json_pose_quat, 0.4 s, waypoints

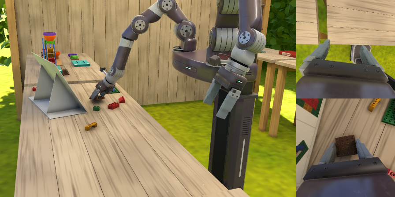R 481 -408 34, 38 -56 -74, -83 -56 0, 63. L 262 496 244, 37 -13 -92, -10 -99 10, 94. Base. Camera 753 1294 543, -31 -91 -29, -95 31 3
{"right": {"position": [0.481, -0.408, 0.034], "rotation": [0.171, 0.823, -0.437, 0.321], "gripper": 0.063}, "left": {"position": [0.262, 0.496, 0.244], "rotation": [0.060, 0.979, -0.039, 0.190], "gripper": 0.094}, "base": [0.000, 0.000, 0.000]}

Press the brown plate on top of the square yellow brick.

{"right": {"position": [0.454, -0.452, 0.090], "rotation": [0.193, 0.790, -0.495, 0.308], "gripper": 0.053}, "left": {"rotation": [0.061, 0.979, -0.039, 0.191]}}
